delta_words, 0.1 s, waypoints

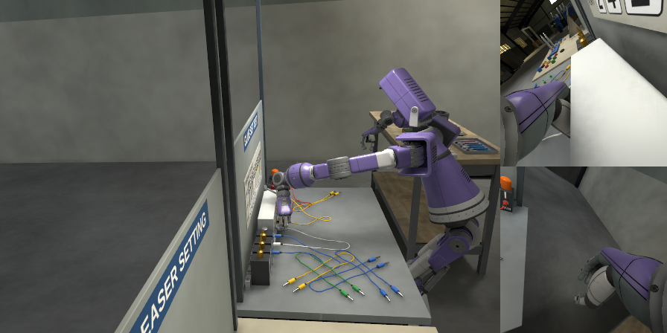R 682 674 2249, 0 100 0, -67 0 74, 26, tips 15 26 124, 24 67 125, 6 67 125, -10 40 66. L 106 839 1594, -2 100 0, -7 0 100, 7, tips 13 -36 123, 22 -58 125, 4 -59 125, -10 -43 55. Base. Camera 899, -2 32 95, 100 5 0

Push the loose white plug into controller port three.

R left 1 tipaway 0 close 1t500500500m500500500r500500500 L left 11 up 1 away 3 tipleft 1 close 7t507473488i499516493m501514493r500501500 B500500500
